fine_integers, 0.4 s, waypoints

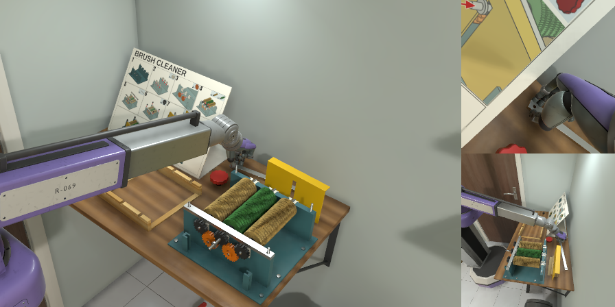R 872 -23 15, 1 -3 -100, 99 13 0, 13, tips 15 34 121, 23 61 122, 7 61 122, -8 28 67, -16 30 57. Base. Camera -146 -721 955, 66 47 -59, 61 -79 5
87187,-2345,1488,20525,23401,-325,1276,1484,3358,12149,2340,6130,12248,657,6138,12230,-801,2779,6672,-1629,3043,5746,0,0,0

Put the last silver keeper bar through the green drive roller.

86819,554,1367,20687,23569,91,43,1700,5376,11327,2193,5119,11959,593,5240,11847,-800,2896,6305,-1647,3116,5742,18,-1,1
